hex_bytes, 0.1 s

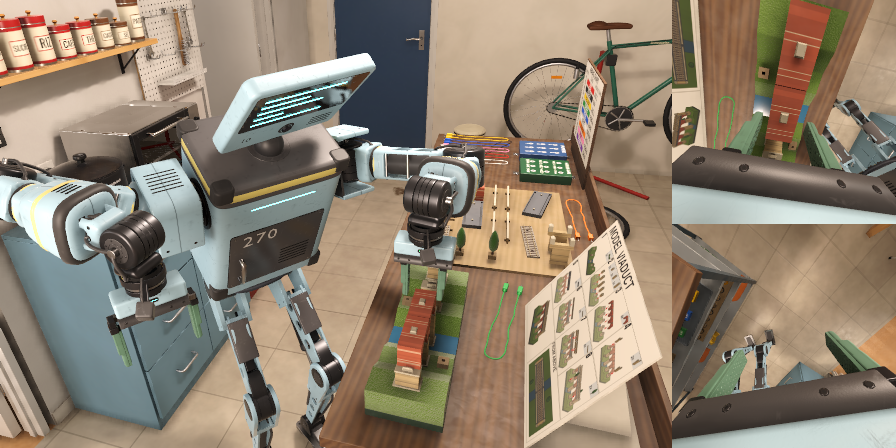R -325 573 642, 0 100 0, -84 0 -54, 110. L 147 599 802, 0 100 0, -94 0 33, 58. Base. Camera 788, -2 48 88, 100 5 0

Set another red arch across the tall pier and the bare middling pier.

80080080080080080000080080080080080080079F7EC82180F
